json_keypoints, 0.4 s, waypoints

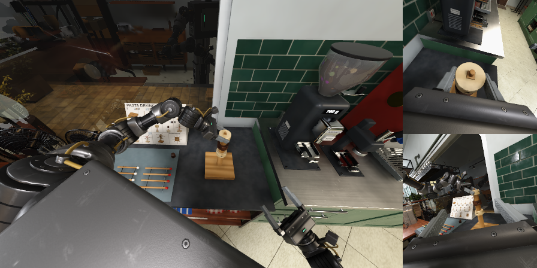R 372 -130 1092, 48 84 24, 87 -50 0, 110. L 552 136 1112, 38 -72 -58, -88 -47 0, 59. Base. Camera 119 37 1610, 58 31 -75, 47 -88 0
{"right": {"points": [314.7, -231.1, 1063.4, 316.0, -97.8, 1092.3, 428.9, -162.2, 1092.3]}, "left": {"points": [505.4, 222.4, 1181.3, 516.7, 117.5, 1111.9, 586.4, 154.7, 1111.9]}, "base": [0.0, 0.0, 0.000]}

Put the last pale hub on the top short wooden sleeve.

{"right": {"points": [314.9, -231.1, 1063.3, 316.2, -97.7, 1092.3, 429.1, -162.2, 1092.2]}, "left": {"points": [505.6, 222.4, 1181.3, 508.5, 113.0, 1111.8, 594.9, 159.1, 1111.8]}, "base": [0.0, 0.2, 0.000]}
